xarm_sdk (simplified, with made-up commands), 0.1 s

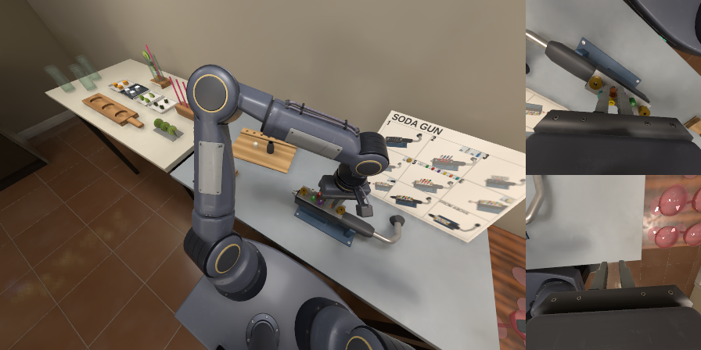R 267 -421 182, 0 0 -100, -1 -100 0, 20. L 344 -9 135, -1 0 -100, -50 87 0, 13. Base. Head 33 54. Camera 33 38 620, 49 31 -81, 54 -84 0
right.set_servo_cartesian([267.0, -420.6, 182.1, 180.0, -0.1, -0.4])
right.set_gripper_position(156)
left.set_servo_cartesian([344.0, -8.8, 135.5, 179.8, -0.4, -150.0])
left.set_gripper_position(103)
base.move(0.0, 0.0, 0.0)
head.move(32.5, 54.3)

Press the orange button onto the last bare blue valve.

right.set_servo_cartesian([266.9, -420.7, 182.0, 180.0, -0.1, -0.4])
left.set_servo_cartesian([344.3, -8.7, 135.6, 179.8, -0.3, -150.0])
left.set_gripper_position(2)
base.move(-0.2, 0.0, 0.0)
